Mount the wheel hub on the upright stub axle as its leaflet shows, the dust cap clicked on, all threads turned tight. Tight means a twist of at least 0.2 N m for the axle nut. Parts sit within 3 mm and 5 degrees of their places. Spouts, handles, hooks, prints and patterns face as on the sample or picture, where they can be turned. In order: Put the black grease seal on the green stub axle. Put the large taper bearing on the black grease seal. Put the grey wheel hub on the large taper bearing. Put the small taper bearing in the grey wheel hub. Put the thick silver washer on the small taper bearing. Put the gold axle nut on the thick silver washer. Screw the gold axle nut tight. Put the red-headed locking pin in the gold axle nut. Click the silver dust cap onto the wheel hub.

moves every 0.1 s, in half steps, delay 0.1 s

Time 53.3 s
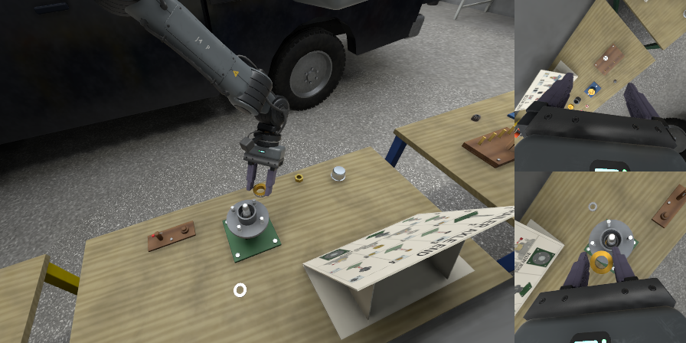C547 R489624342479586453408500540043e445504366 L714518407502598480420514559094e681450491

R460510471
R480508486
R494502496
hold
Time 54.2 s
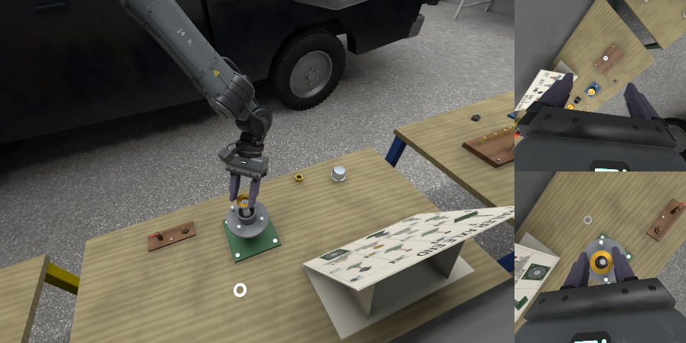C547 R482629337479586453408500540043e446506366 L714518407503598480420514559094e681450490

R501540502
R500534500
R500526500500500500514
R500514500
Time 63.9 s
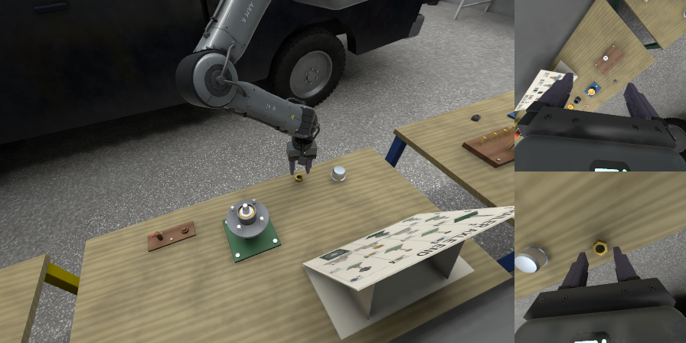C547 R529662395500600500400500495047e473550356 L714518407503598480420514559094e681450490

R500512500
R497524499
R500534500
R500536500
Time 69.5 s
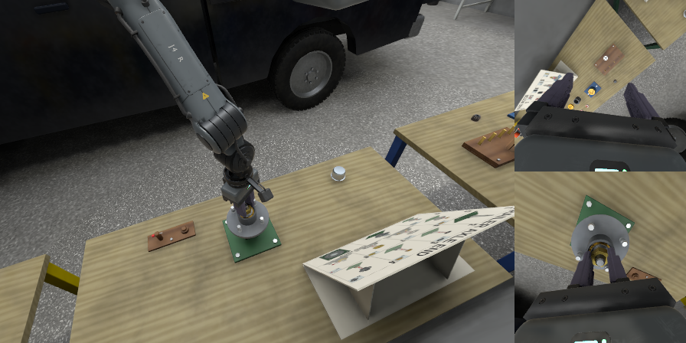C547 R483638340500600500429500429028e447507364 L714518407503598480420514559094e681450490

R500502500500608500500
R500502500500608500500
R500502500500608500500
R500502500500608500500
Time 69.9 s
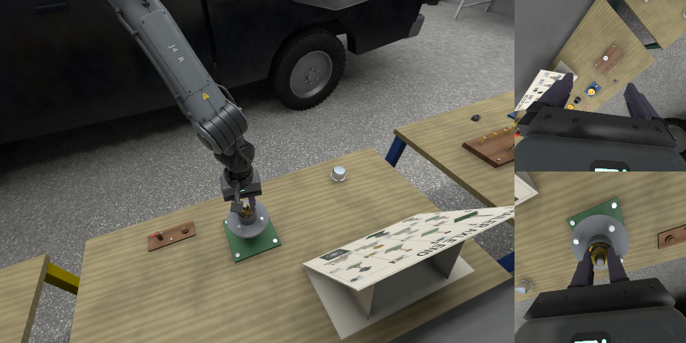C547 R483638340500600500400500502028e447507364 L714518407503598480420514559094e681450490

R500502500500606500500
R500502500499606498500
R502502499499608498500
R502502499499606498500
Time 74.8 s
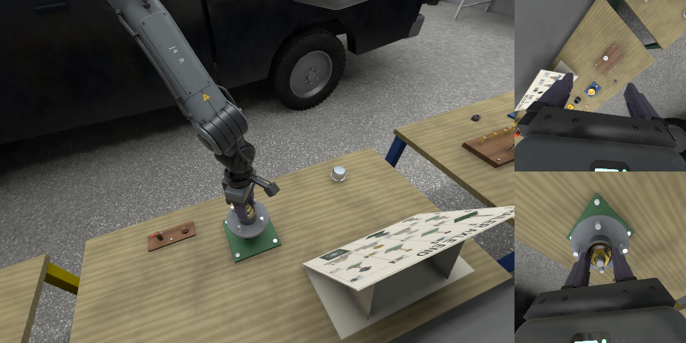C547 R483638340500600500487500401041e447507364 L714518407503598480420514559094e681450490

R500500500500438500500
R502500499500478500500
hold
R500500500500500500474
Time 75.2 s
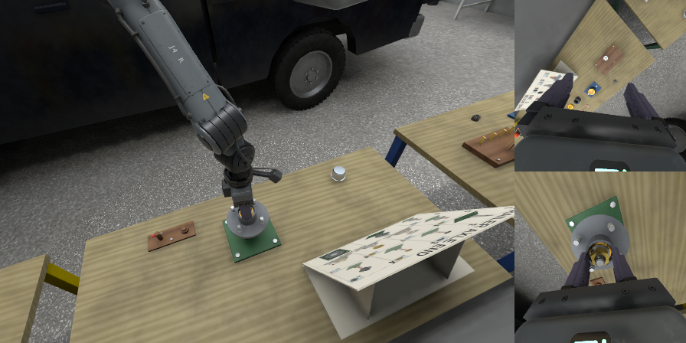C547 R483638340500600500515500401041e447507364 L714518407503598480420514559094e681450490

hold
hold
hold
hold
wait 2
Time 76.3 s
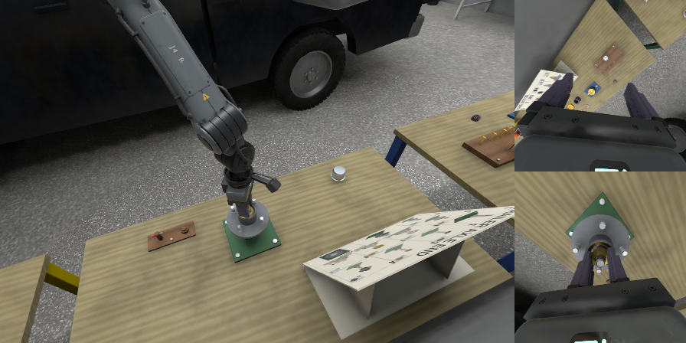C547 R483638340500600500462500407028e447507364 L714518407503598480420514559094e681450490

R500500500500606500500
R500500500500606500500
R500500500499606498500
R500500500499606498500
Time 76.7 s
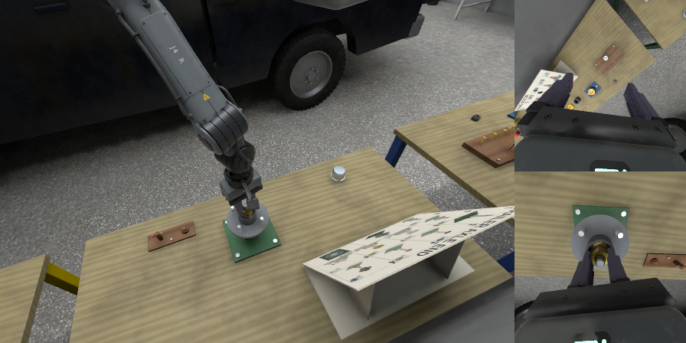C547 R483638340500600500407500464028e447507364 L714518407503598480420514559094e681450490

R500500500500606500500
R500500500500606500500
R500500500499606498500
R500500500499606498500
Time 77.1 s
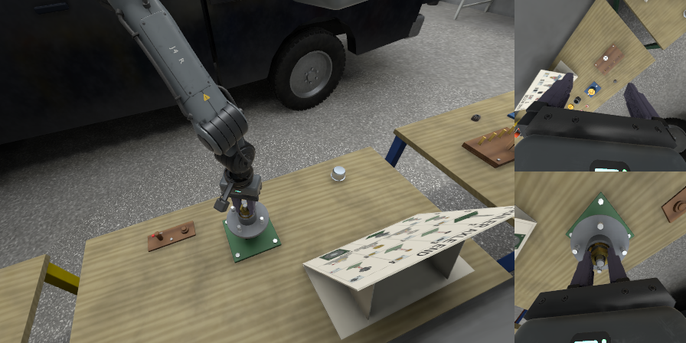C547 R483638340500600500409500542028e447507363 L714518407503598480420514559094e681450490

R500500500499606498500
R502500499499606498500
R502500499499606498500
R502500499499606498500
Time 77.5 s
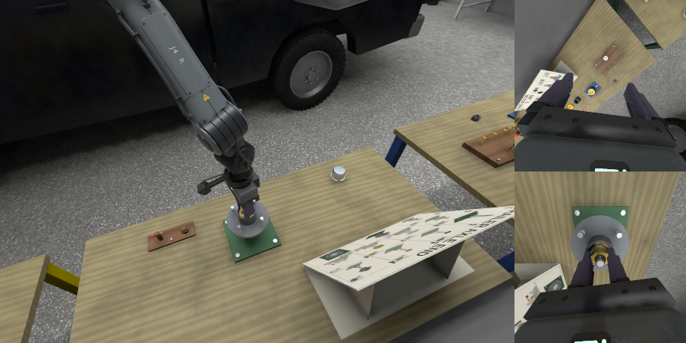C547 R483639340500600500468500595028e447507363 L714518407503598480420514559094e681450490

R502500499497604499500
R502500499498606501500
R502500499499606498500
R502500499497606499500
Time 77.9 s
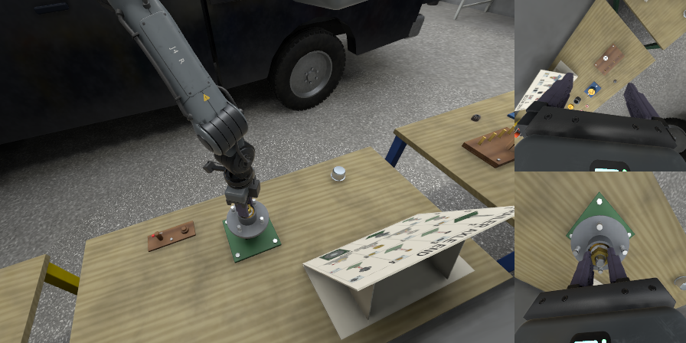C547 R483639340500600500546500589028e447507363 L714518407503598480420514559094e681450490

R502500499498606501500
R502500499500606500500e496504506 Le500500500
R502500499498606501500
R502500499498616501500
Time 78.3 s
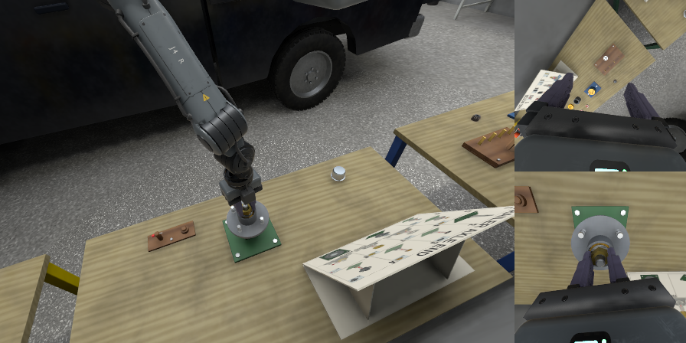C547 R483639340500600500595500530028e447508364 L714518407503598480420514559094e681450490

R502500499500610500500
R500500500500598500513
R500500500498560501500
R500500500498522501500
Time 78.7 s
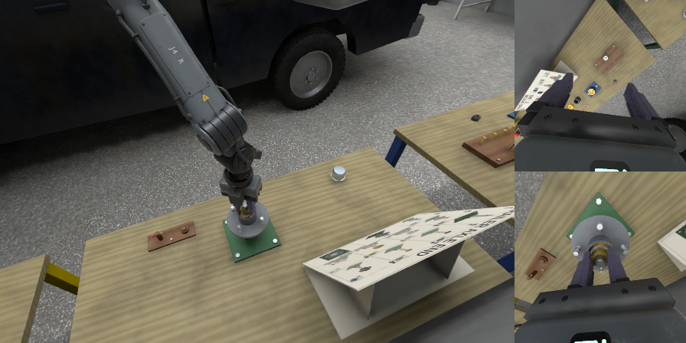C547 R483639340500600500593500464028e447508364 L714518407503598480420514559094e681450490

R502500499500504500500
hold
hold
R498500501
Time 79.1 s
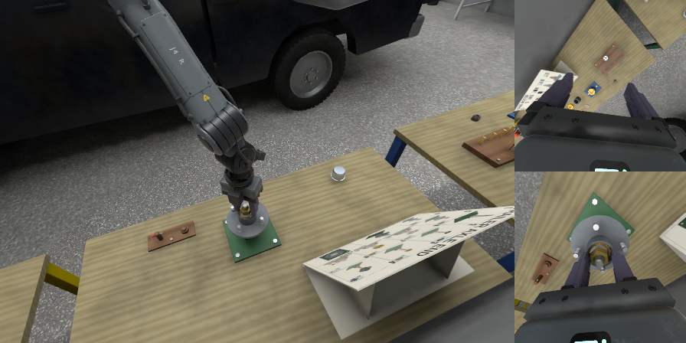C547 R483639340500600500593500462041e447508364 L714518407503598480420514559094e681450490

hold
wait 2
R500500500500454500500
R500500500500410500500
R500500500500396500500
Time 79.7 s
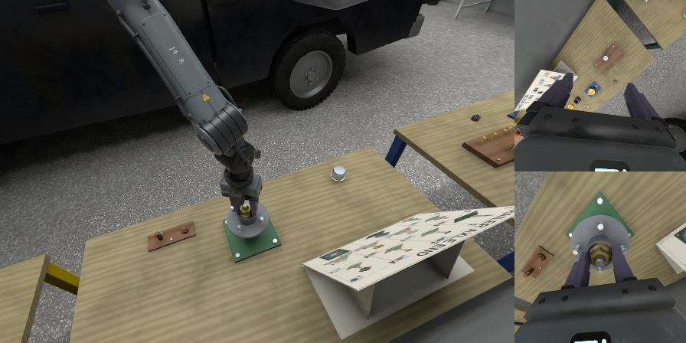C547 R483639340500600500600500495041e447508364 L714518407503598480420514559094e681450490

R500500500500394500500
R499500498500394500500
R498500501500394500500
R500500500500394500500
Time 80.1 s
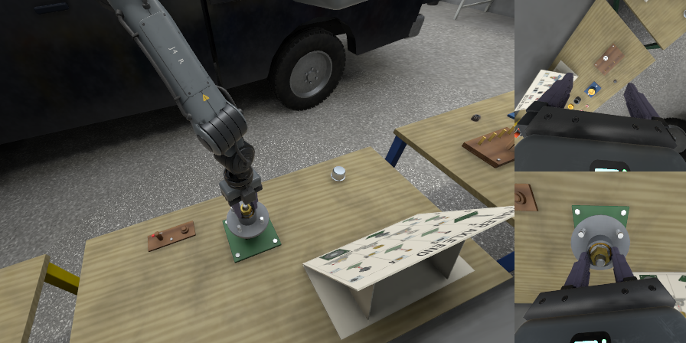C547 R483639340500600500573500568041e447508364 L714518407503598480420514559094e681450490

R500500500498394501500
R500500500498394501500
R500500500501396502500
R500500500501396502500
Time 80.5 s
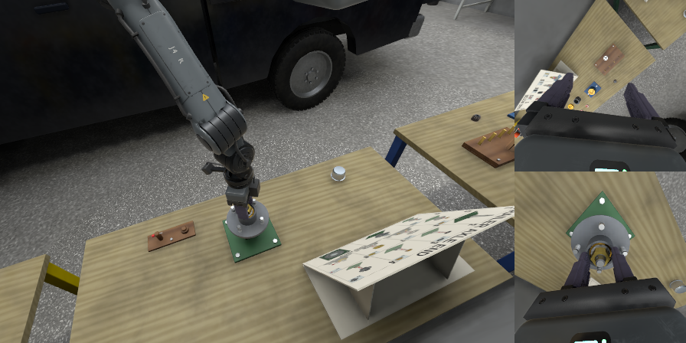C547 R483639340500600500501500600041e447507364 L714518407503598480420514559094e681450490

R502500499500394500500
R500500500500394500500
R500500500500394500500
R500500500500394500500
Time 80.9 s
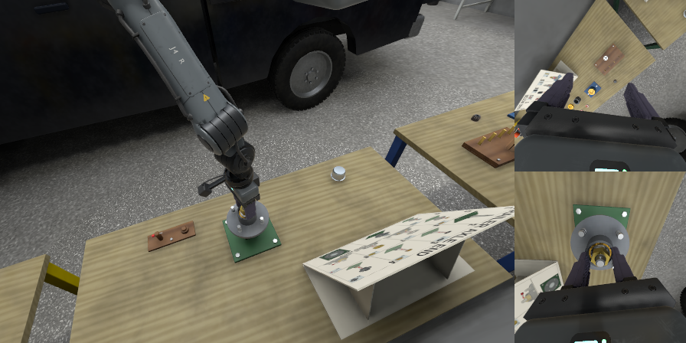C547 R483639339500600500429500570041e447507363 L714518407503598480420514559094e681450490

R500500500500394500500
R500500500500394500500
R500500500500394500500
R500500500500396500500
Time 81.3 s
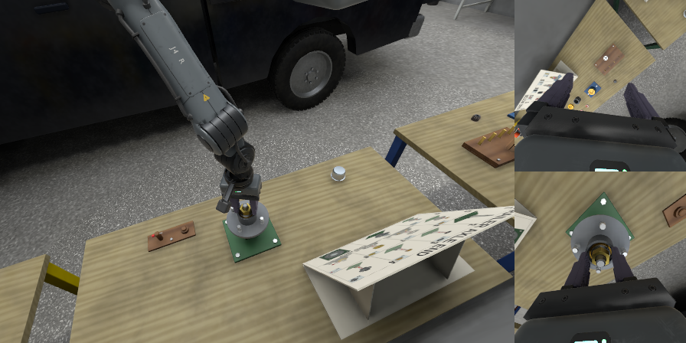C547 R483639339500600500400500497041e447507363 L714518407503598480420514559094e681450490

R500500500500396500500
R500500500500394500500
R500500500500394500500
R500500500500394500500
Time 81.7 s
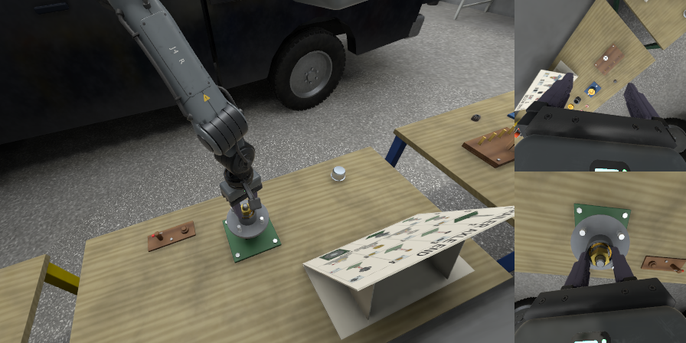C547 R483639340500600500440500420041e447507363 L714518407503598480420514559094e681450490

R500500500500394500500
R500500500500394500500
R500500500500402500500
R500500500500438500500
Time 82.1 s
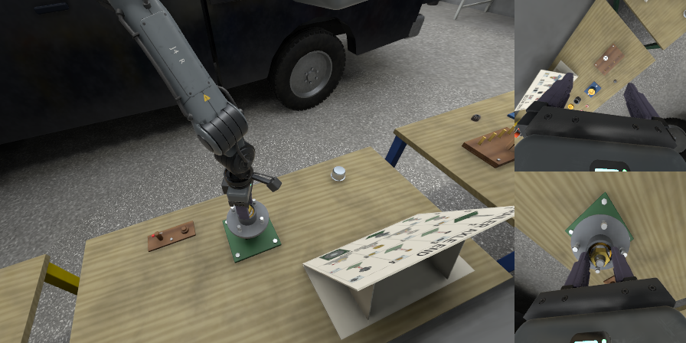C547 R483639339500600500505500400041e447507363 L714518407503598480420514559094e681450490

hold
hold
R500500500500500500474
hold
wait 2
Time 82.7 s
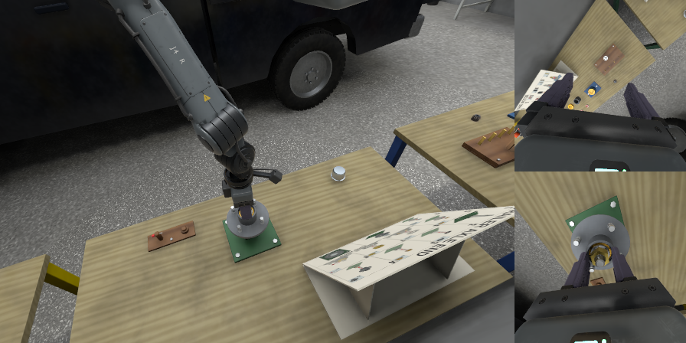C547 R483639340500600500514500401041e447507363 L714518407503598480420514559094e681450490

hold
hold
hold
hold
R500500500500546500500
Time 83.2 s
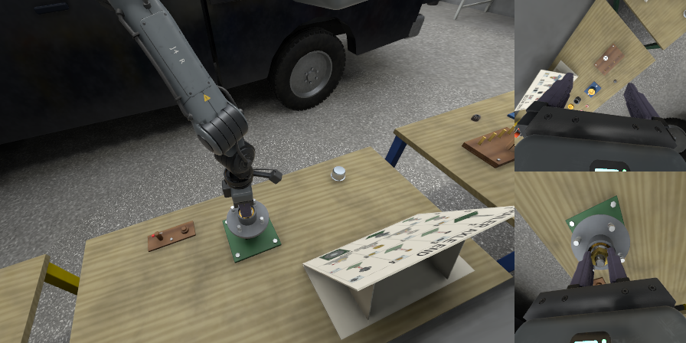C547 R483639340500600500514500401028e447507363 L714518407503598480420514559094e681450490

R500500500500590500500
R500500500500604500500
R500500500500604500500
R500500500500606500500
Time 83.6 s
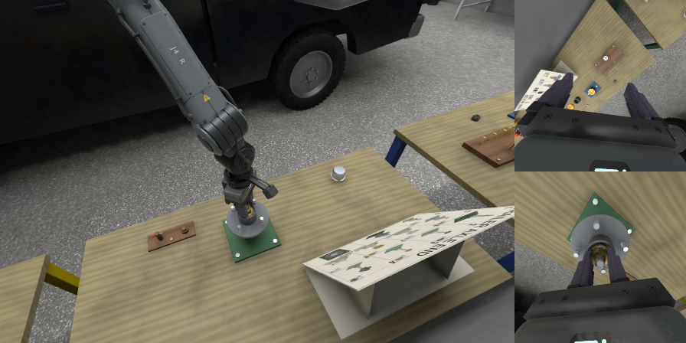C547 R483639340500600500444500417028e447507363 L714518407503598480420514559094e681450490

R500500500500606500500
R500500500500606500500
R500500500500606500500
R500500500500606500500
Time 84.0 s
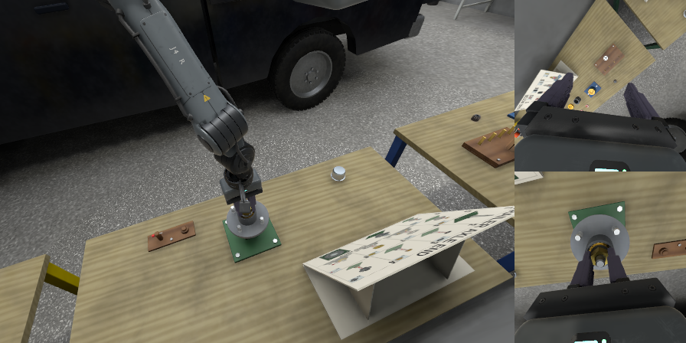C547 R483639340500600500401500483028e448507363 L714518407503598480420514559094e681450490

R500500500500606500500
R500500500500604500500
R500500500500604500500
R500500500500606500500
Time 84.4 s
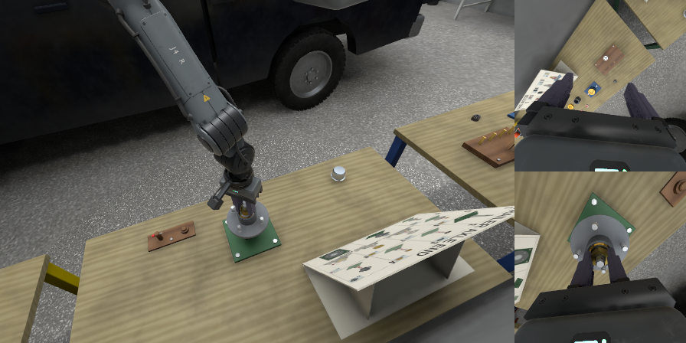C547 R483639340500600500419500559028e448507363 L714518407503598480420514559094e681450490

R502500499500606500500
R502500499500606500500
R502500499500606500500
R502500499500606500500
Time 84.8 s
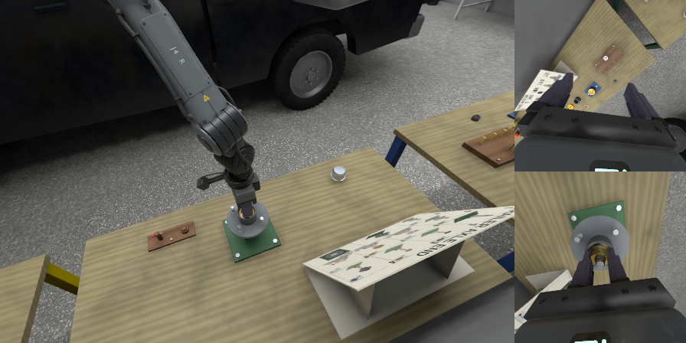C547 R483639340500600500497500600028e448507363 L714518407503598480420514559094e681450490

R502500499500606500500
R502500499500606500500
R502500499500606500500
R502500499500606500500
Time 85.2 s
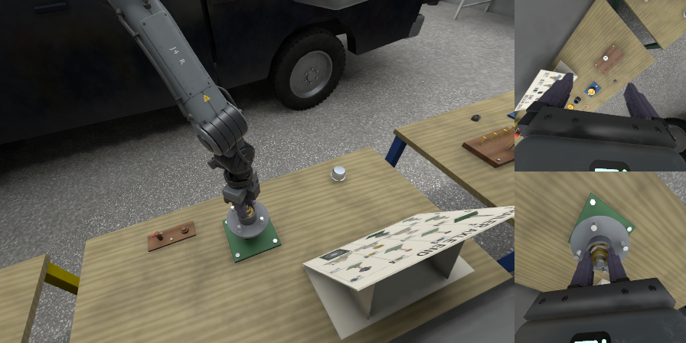C547 R483639340500600500562500578028e448507363 L714518407503598480420514559094e681450490

R502500499500604500500
R502500499500606500500
R502500499500606500500
R502500499500606500500
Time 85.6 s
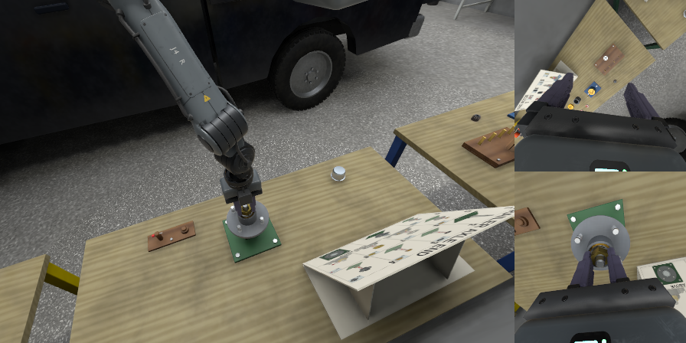C547 R483639340500600500600500510028e448507363 L714518407503598480420514559094e681450490

R502500499500598500513
R500500500500560500500
R500500500500520500500
R500500500500504500500
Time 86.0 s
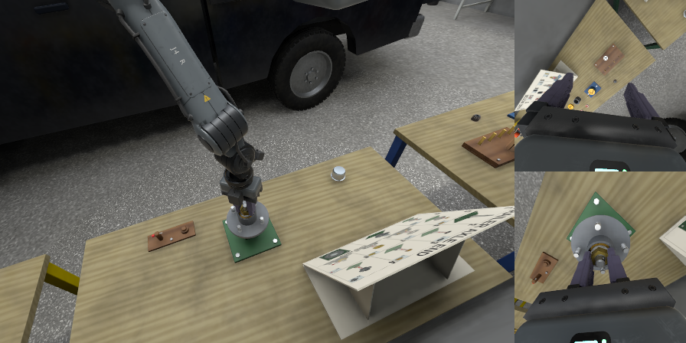C547 R483639340500600500593500463033e448507363 L714518407503598480420514559094e681450490

hold
R500500500
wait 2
R500500500500454500500
R500500500500410500500
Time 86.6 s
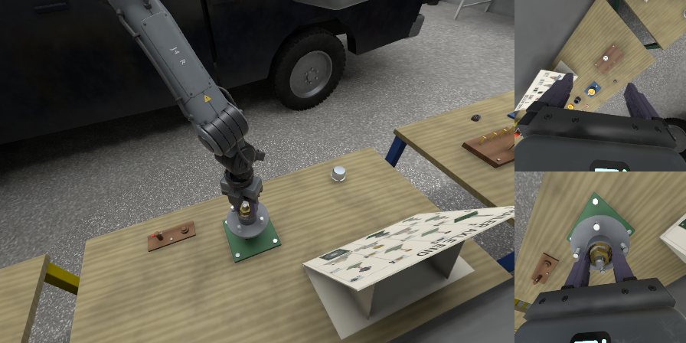C547 R483639340500600500597500476041e448507363 L714518407503598480420514559094e681450490

R498500501500396500500
R498500501500396500500
R500500500500394500500
R500500500500394500500
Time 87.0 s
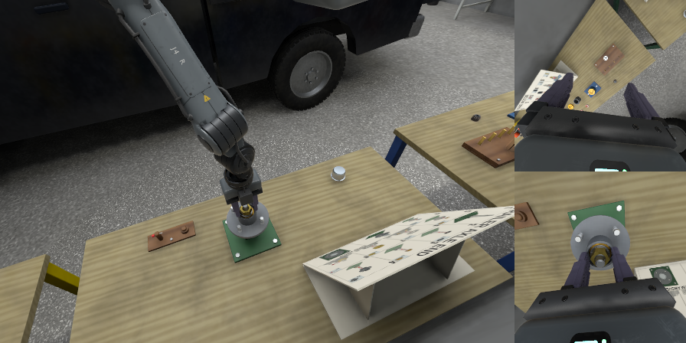C547 R483639340500600500585500553041e448507363 L714518407503598480420514559094e681450490

R500500500500394500500
R499500498498394501500
R500500500498394501500
R501500502500394500500
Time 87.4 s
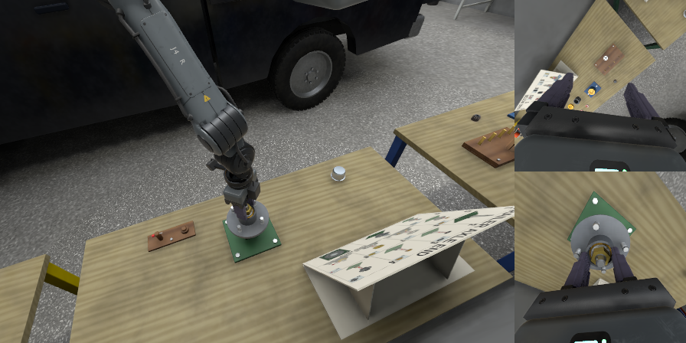C547 R483639340500600500520500598041e448507363 L714518407503598480420514559094e681450490

R500500500501396502500
R499500498501396502500
R500500500500394500500
R500500500500394500500
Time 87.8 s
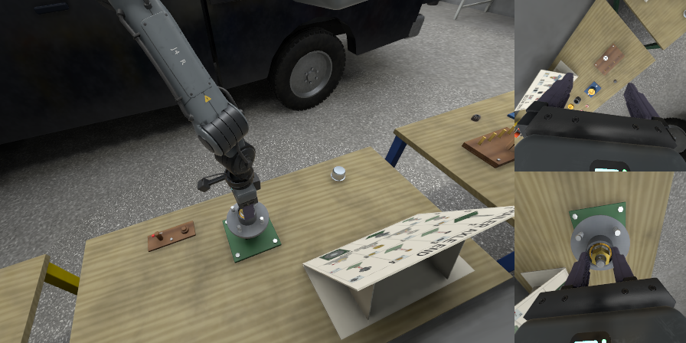C547 R483639339500600500444500583041e448507362 L714518407503598480420514559094e681450490

R500500500500394500500
R500500500500394500500
R500500500500394500500
R500500500500394500500
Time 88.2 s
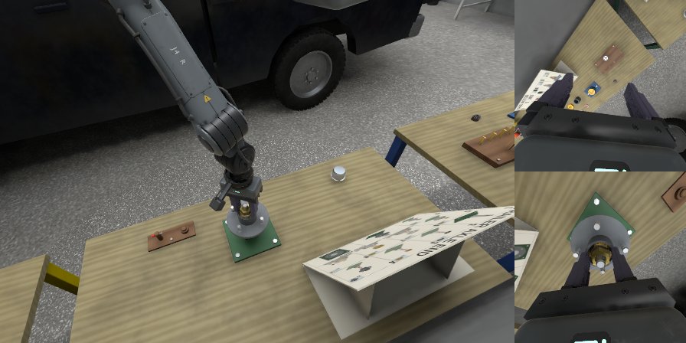C547 R483639340500600500401500516041e448507362 L714518407503598480420514559094e681450490

R500500500500394500500
R500500500500396500500
R500500500500396500500
R500500500500394500500
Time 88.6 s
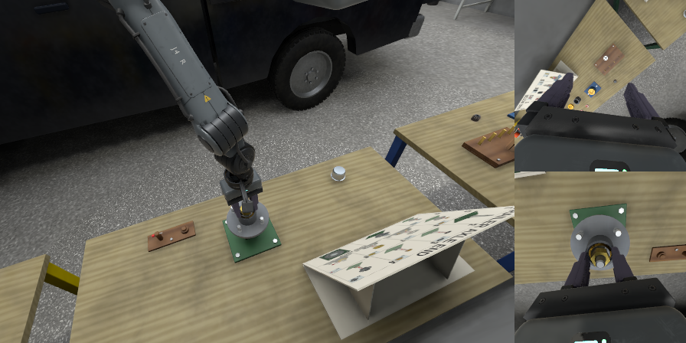C547 R483639340500600500420500441041e448507362 L714518407503598480420514559094e681450490

R500500500500394500500
R500500500500394500500
R500500500500394500500
R500500500500402500500
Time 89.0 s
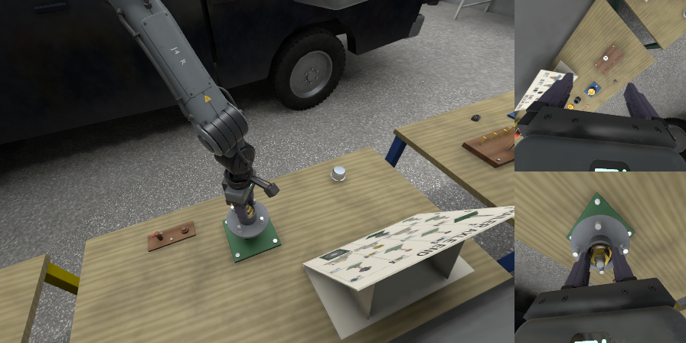C547 R483639340500600500487500401041e448507362 L714518407503598480420514559094e681450490

R500500500500440500500
R500500500500478500500
hold
R500500500500500500474
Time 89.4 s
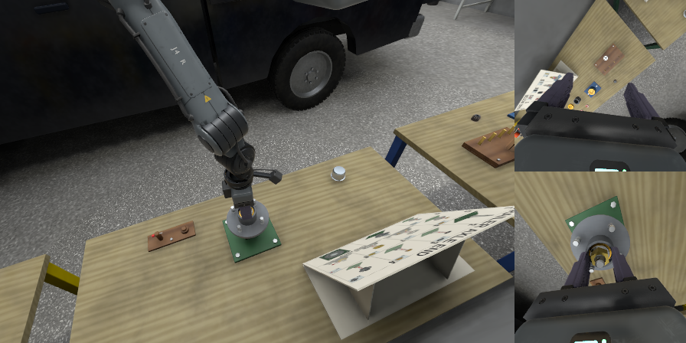C547 R483639340500600500515500401041e448507362 L714518407503598480420514559094e681450490

hold
hold
hold
hold
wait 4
